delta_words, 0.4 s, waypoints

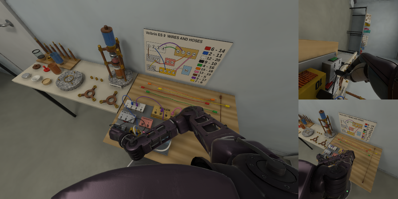R -159 567 186, -7 64 77, -100 0 -8, 0, tips 10 36 105, 14 45 106, 6 37 60, -8 34 53, -18 33 48. Base. Head -5 57. Camera 646, 0 84 54, 100 0 0

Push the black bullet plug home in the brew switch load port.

R right 3 down 12 near 1 tipaway 0t506523490i505476488m500500496r500500497l501501497 B500500500 E499500
